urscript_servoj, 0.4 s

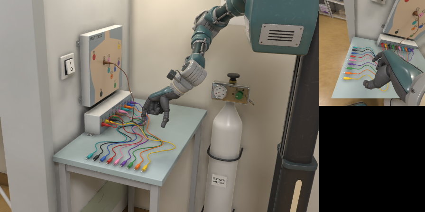R joints 46 53 -104 125 -5 -74 136, 378 -106 143, 14 33 -93, 87 -48 -4, 47, tips 15 4 124, 14 90 125, 7 44 74, -10 40 66, -21 39 60. Torso joints 902. Base. Camera 222 1074 656, 11 -93 -36, -99 -13 4
servoj([0.8065, 0.9203, -1.8108, 2.1887, -0.0821, -1.2944, 2.3668])
rq_move(129)
set_thumb([0.015, 0.004, 0.124])
set_index([0.014, 0.090, 0.125])
set_middle([0.007, 0.044, 0.074])
set_ring([-0.010, 0.040, 0.066])
set_little([-0.021, 0.039, 0.060])
set_torso([0.902])
set_base([0.000, 0.000, 0.0000])

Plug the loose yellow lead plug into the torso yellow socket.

servoj([0.8366, 0.8213, -1.8888, 2.1131, -0.0900, -1.1227, 2.2018])
rq_move(128)
set_ring([-0.010, 0.040, 0.065])
set_base([0.000, 0.000, 0.0003])
